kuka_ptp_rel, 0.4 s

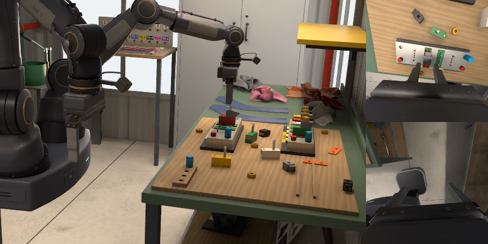R joints 86 -22 59 121 1 61 -23, 296 -315 204, 0 0 -100, -8 -100 0, 110. L joints 25 43 5 52 -22 77 -19, 566 472 149, 2 0 -100, -2 -100 0, 33. Torso joints 540. Base. Camera 626 -1330 562, -12 96 -27, 99 13 4

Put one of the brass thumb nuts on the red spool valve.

R: PTP_REL {A1 0.04, A2 0.03, A3 0.06, A4 -0.02, A5 -0.02, A6 0.00, A7 0.04}
L: PTP_REL {A1 1.26, A2 -7.64, A3 -5.43, A4 14.36, A5 3.28, A6 -7.87, A7 22.17}
L: GRIP(38.2)
